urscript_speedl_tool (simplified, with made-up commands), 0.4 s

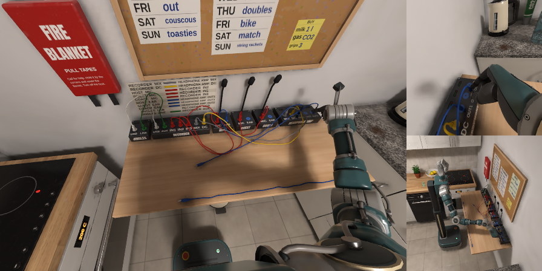R 564 505 557, -14 67 73, 99 8 12, 0, tips 13 37 125, 17 57 126, 6 45 63, -10 43 56, -22 42 51. Base. Head -7 52. Camera 1527, 0 78 62, 100 0 0

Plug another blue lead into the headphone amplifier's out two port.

speedl(in_tool([0.019, -0.002, 0.035, 0.04, 0.05, 0.04]), a=5)
rq_move(255)
set_thumb([0.004, 0.016, -0.008])
set_index([0.004, -0.016, -0.007])
set_middle([0.000, 0.000, 0.000])
set_ring([0.000, 0.000, 0.000])
set_little([0.000, 0.000, 0.000])
set_base([0.000, 0.000, 0.000])
set_head([0.00, 0.00])
